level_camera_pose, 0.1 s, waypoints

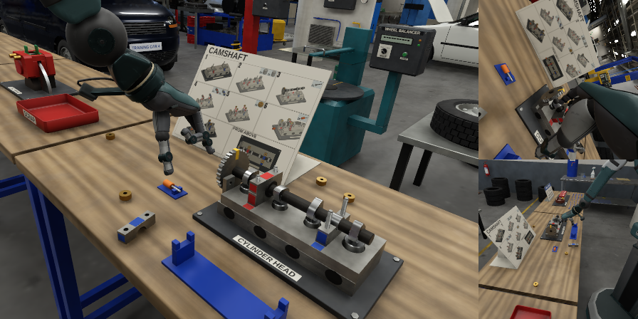R -67 270 534, 29 93 -21, 59 -1 80, 62, tips 15 -6 124, 15 99 125, 6 44 74. Base. Camera 1279, 3 45 89, 100 -7 0
R483567384529593479559499580062t500500500i500500500m500500500 B500500500

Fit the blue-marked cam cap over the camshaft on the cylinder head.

R476571382530593479557500582062
